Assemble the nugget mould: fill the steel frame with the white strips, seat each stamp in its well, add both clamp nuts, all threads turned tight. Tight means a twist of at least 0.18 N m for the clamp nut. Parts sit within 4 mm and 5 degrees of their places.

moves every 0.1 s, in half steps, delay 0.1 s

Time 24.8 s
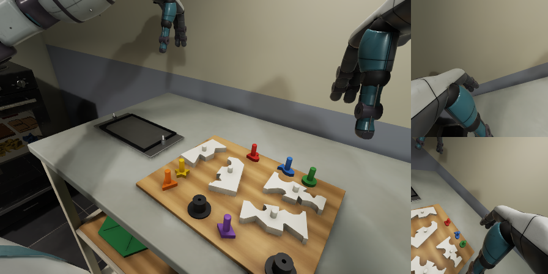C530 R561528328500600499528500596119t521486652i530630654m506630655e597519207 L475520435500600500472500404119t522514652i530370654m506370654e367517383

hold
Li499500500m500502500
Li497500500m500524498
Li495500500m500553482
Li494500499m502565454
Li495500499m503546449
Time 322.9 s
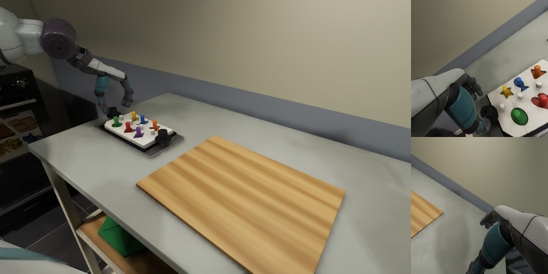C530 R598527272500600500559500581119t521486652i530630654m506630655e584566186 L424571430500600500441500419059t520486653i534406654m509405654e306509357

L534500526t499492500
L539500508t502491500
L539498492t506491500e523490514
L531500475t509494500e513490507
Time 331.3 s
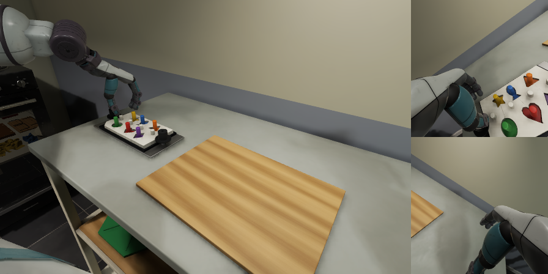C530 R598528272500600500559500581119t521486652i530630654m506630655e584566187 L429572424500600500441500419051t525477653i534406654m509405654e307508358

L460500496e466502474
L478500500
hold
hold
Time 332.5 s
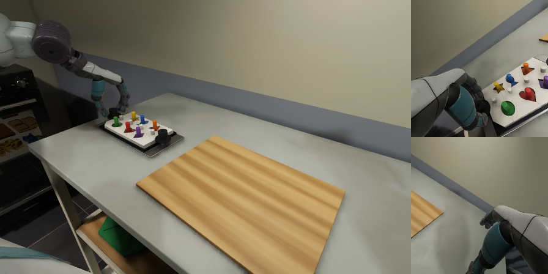C530 R598528272500600500559500580119t521486652i530630654m506630655e584566187 L422572421500600500441500419038t521471653i534413654m509413654e302509354

L498504498t500496500i500504500m500504500
L500504500t500496500i500504500m500504500
L500504500t500496500i500504500m500504500
L500504500t500496500i500504500m500504500
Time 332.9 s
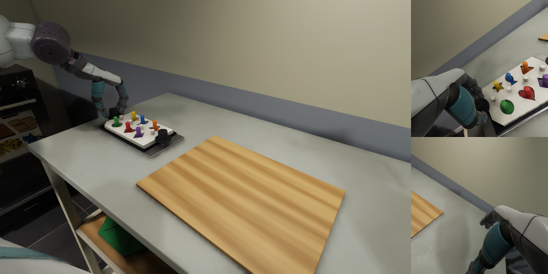C530 R598528272500600500559500580119t521486652i530630654m506630655e584566186 L422573421500600500441500419028t521467653i534418654m509418654e301510353

L500504500t500496500i500504500m500504500
L500506500t500496500i500504500m500504500
L498508500t500496500i500499500m501504500
L498508500t500501500m501504501
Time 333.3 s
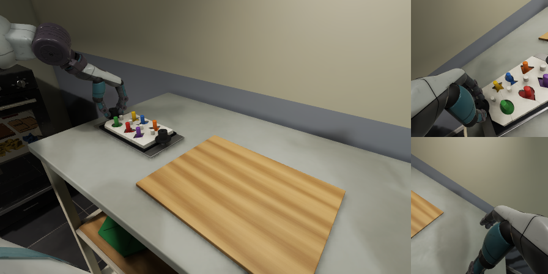C530 R598528272500600500559500580119t521486652i530630654m506630655e584566186 L422573421500600500441500419021t522464653i534421655m509422654e301510353

L498510500500502500500t500493498i499504499m500502499
L500512498498516500500t501484496i499509498m499505498
L498512498498530500500t502477493i499512497m499508496
L498510500498538500500e496506498
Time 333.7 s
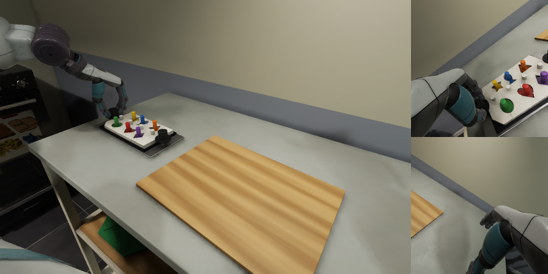C530 R598528272500600500559500581119t521486652i530630654m506630655e584566187 L422574421500600501433501426019t522462653i534421655m509424653e300511353

L498510500498538500500i498513496m500508497e500504500
L500510500498540502500
L500508500498538502500
L500508500498524502500
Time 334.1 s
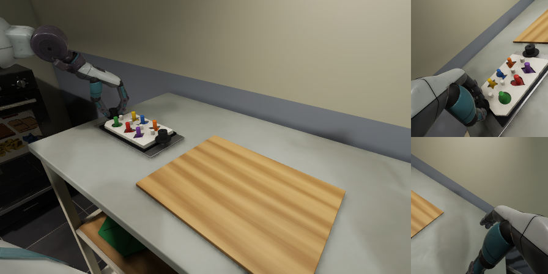C530 R598528272500600500559500580119t521486652i530630654m506630655e584566186 L422574421501600501415501447018t523461653i533420655m509424653e300513353

L500508498498510502500
hold
hold
L500510498498516502500t500477492i498515495
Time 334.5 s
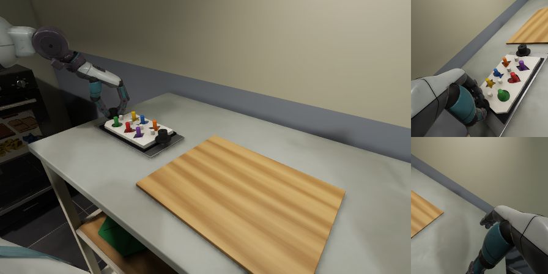C530 R598528272500600500559500580119t521486652i530630654m506630655e584566186 L422574421501600501413501450018t523461653i533420655m509425653e300513353

L500510498498530502500t500476492i498516495m499509497
L500510498500538502500
L500508498500536502500t500475492e515508512
L500508498498524504500e515498512
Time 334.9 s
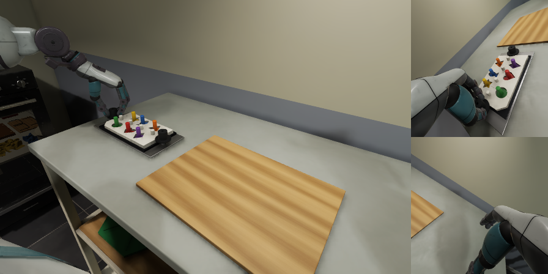C530 R598528272500600500559500580119t521486652i530630654m506630655e584566186 L422574421501600501405502470018t523461653i533420655m508425653e301515354

Le511498509
hold
hold
L500510498500518502500
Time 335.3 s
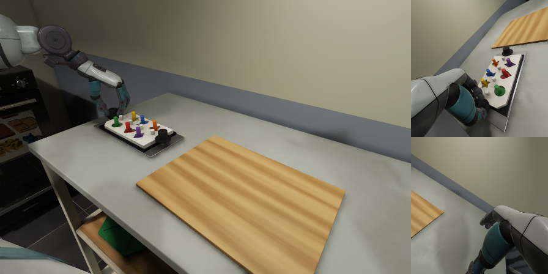C530 R598528272500600500559500581119t521486652i530630654m506630655e584566186 L422573421501600500404501474018t523461653i533420655m508425653e302515355

L500510498500532502500
L500510500498540502500
L500510500498540504500t499476492
L500510498498540504500e528508523
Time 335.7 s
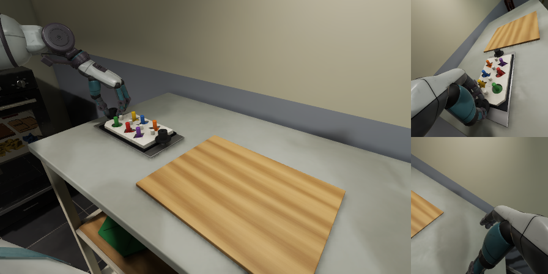C530 R598528272500600500559500580119t521486652i530630654m506630655e584566186 L422573422501600501400501497017t524461653i533420655m508425653e305518358

L500510498500538504500e524502519
L500510498500526502500
Lt497476491m500507497
L498510498498504504500
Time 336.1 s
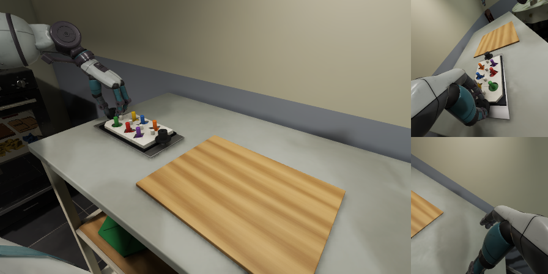C530 R598528272500600500559500580119t521486652i530630654m506630655e584566186 L422573422502600501401502514017t525461653i533420655m508426653e308519360

hold
Lt495476491
L500508498500506502500t495473490i499519494m500507497
L498510498500518504500t495471489i498520493m500508496
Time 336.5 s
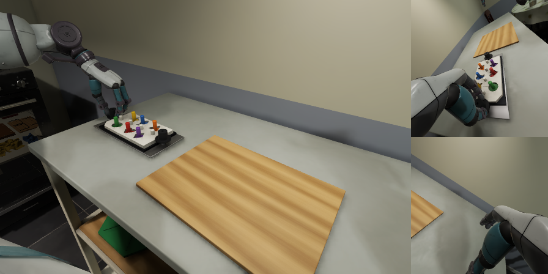C530 R598528272500600500559500580119t521486652i530630654m506630655e584566186 L422573422502600500401502514017t525461653i533420655m508426653e308519361

L500508498500530504500m500509496
L500508498500538504500
L500508498500538502500
L500508498500526502500e524498517
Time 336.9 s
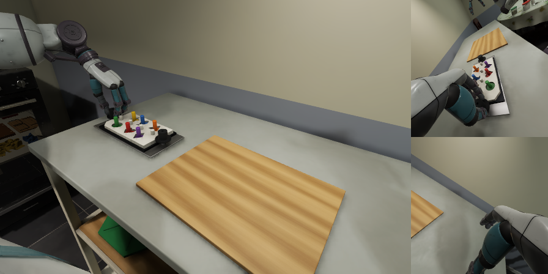C530 R598528272500600500559500580119t521486652i530630654m506630655e584566186 L422573422501600500406501535017t524461653i533420655m508426653e313521364

hold
hold
L498508498t494471489
Lt496478492i498516495m501506497
L498504498t498492498i500505499m500502499
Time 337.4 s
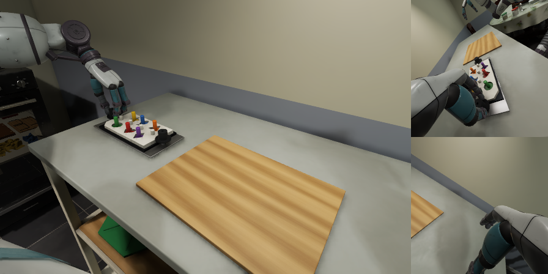C530 R598528272500600500559500580119t521486652i530630654m506630655e584566187 L422573422501600500408501539017t525461653i533420655m508426653e314520365

L498500498t500501500i500499500m500499500
L498498498
L498494498t500501500i500499500m500499500
L500490496502502502500t500501500i500499500
L500488496t500503500i500497500m500498500
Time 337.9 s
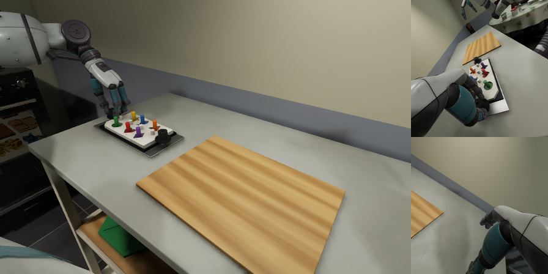C530 R598528272500600500559500580119t521486652i530630654m506630655e584566187 L422573422501600500408501540021t525462653i534418655m507423654e314520365

L500486498t499505500i500496500m500494500
L498490500500504500500t498505500i500498500m501492500
L500494500500522500500t498503500m502493500
L500498500498542500500t498501500i500501499m501498500
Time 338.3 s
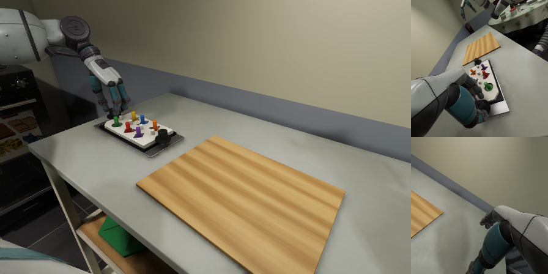C530 R598528272500600500559500581119t521486652i530630654m506630655e584566187 L421571421500600500409500542031t523468653i534415655m508416654e316519365

L502500502498554502500e551500529
L502502502500552502500m500501501
L502500500500534502500t499500500
hold
